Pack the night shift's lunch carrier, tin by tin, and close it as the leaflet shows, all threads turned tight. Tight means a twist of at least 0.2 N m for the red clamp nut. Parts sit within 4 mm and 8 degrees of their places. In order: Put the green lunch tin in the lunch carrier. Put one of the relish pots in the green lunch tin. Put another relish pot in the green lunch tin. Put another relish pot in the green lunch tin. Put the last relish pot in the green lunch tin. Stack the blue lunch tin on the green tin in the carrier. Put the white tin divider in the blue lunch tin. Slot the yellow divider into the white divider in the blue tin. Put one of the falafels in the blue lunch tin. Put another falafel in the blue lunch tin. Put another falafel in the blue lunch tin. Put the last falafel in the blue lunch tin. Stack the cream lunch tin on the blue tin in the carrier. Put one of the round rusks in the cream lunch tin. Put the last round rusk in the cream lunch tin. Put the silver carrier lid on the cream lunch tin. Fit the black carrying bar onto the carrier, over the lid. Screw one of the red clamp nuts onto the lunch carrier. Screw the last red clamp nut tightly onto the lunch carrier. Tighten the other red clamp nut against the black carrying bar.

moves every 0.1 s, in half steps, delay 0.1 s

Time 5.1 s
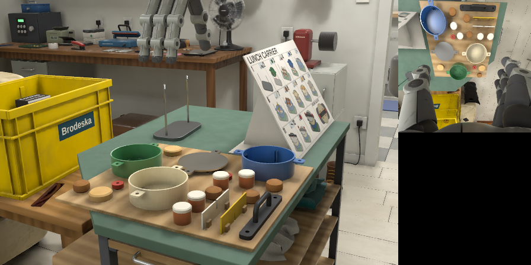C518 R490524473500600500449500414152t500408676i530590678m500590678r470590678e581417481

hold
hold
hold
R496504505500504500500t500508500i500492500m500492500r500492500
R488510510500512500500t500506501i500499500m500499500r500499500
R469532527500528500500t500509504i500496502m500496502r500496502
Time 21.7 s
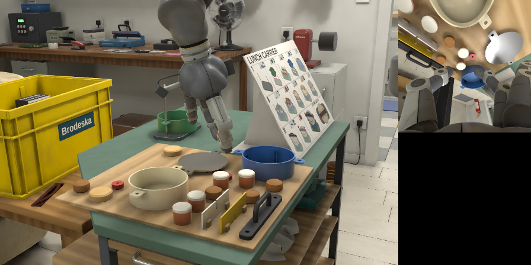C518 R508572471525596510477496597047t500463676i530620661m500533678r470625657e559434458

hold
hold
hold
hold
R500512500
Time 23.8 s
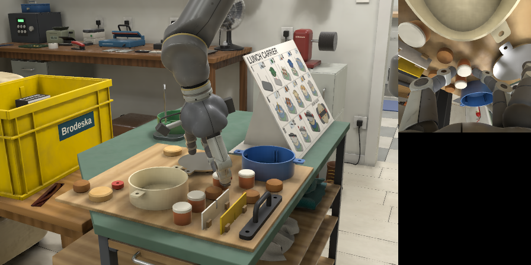C518 R508591471524596510477495597035t500469676i530623657m500528678r470625657e551445457

Rt500507499i500496504m500490498r500493506
Ri500493506r500491508
Rt500506499i500492506r500490508
Ri500492506r500492506
Ri500492506r500494504
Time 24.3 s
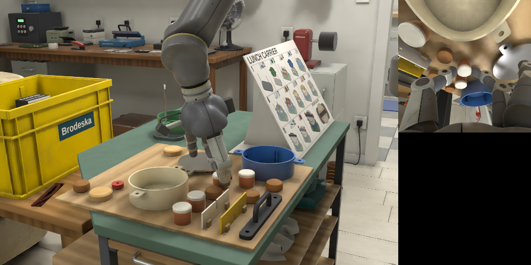C518 R508591471524596510477495597031t500471676i530616664m500526678r470613667e551445457

R500498500i500492505m500491497r500496503
R500490500i500492505r500497502
R499480502i500492505r500496502
R500468506500502500500t500506498i500492505r500499501
R497458514500506500500i500492505m500492498r500498501
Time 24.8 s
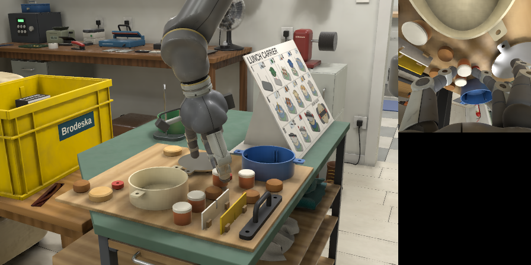C518 R508587471524597510477495597031t500471676i530604672m500525678r470606671e552443457

R491454535500514500500i500491504r500496502
R487454559498524499500r500497501
R481448585498534499500r500497502
R476438604500540500500i500499501r500496502
R475432612500544500500
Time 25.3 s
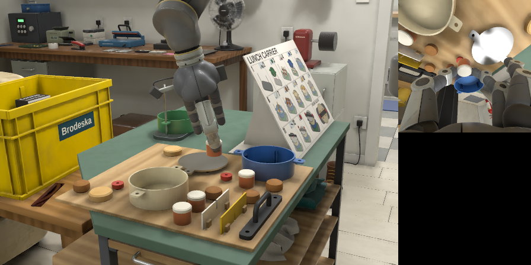C518 R503572490525597503503496600031t500471676i530595676m500526678r470603673e555438467

R475432614501546498500m500491497r500498501
R474434616501546498500r500498501
R474438616500546500500
R473448620500546500500
R474462621500548500500
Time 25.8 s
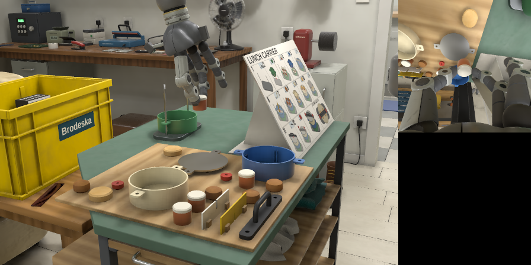C518 R496555522525597492546496589031t500471676i530595676m500526678r470599675e553440483

R472480622500548500500
R474492623500548500500
R474498621500548500500
R475500619499548502500
R477502609499542502500
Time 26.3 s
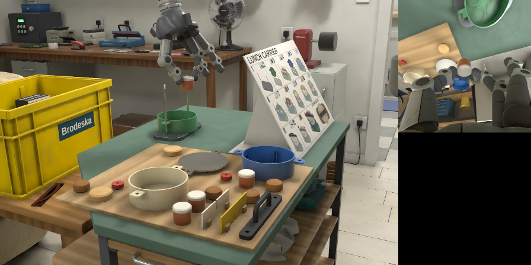C518 R489552555519596481581495558031t500471676i530595676m500526678r470599675e547458506

R478504599501538503500
R482516578501532503500
R487534557499522502500
R491556535500514500500
R494576515
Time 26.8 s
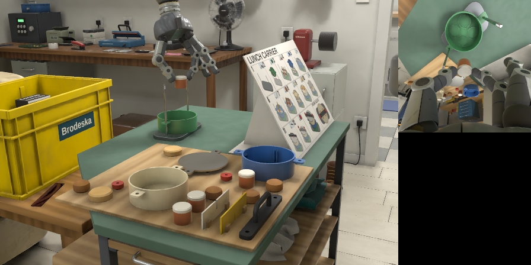C518 R485559574514596476594495535031t500471676i530595676m500526678r470599675e548481524

R497578503
R498570499501500503500
R499550502
R500526500
R500510500
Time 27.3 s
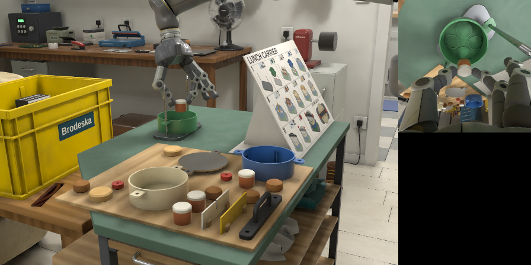C518 R484575575513596477594496535031t500471676i530595676m500526678r470599675e547489525

hold
R500500500
hold
hold
R498504499
R496510500
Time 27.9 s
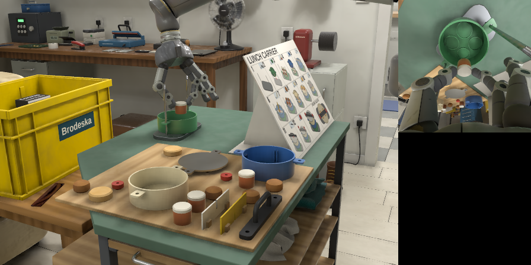C518 R484575574513596477594496535031t500471676i530595676m500526678r470599675e547489525

R497514501
R500518500
R500534500502500501500
R500548500
R500542500
